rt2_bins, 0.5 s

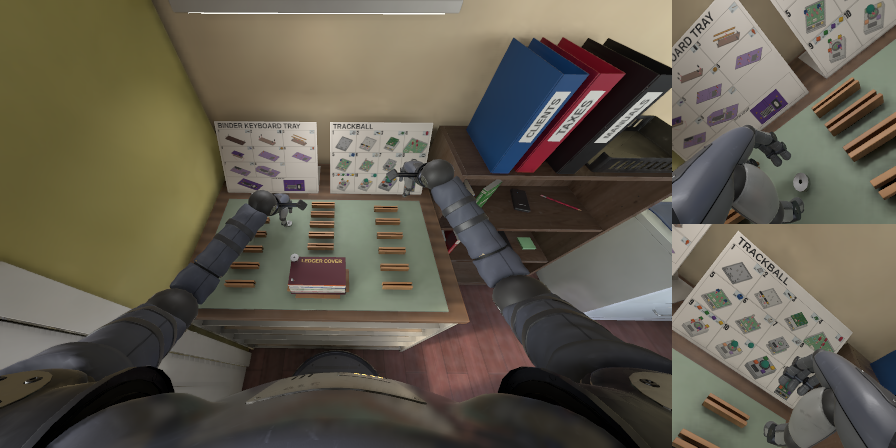R 674 -232 169, 17 0 -99, 99 -2 17, 48, tips 15 15 125, 21 78 125, 4 78 125, -13 79 122, -28 81 109. L 623 182 61, 0 0 -100, -100 2 0, 48, tips 15 -15 124, 24 -78 126, 6 -78 125, -10 -40 66, -21 -40 59. Base. Head 0 54. Camera 124 0 716, 58 0 -81, 0 -100 0

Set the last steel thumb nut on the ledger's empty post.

0 128 128 128 128 128 128 128 128 128 128 128 128 128 128 128 128 128 128 128 128 128 128 128 128 117 128 128 128 126 128 128 128 128 128 128 128 128 128 128 128 128 128 128 128 128 128 128 128 128
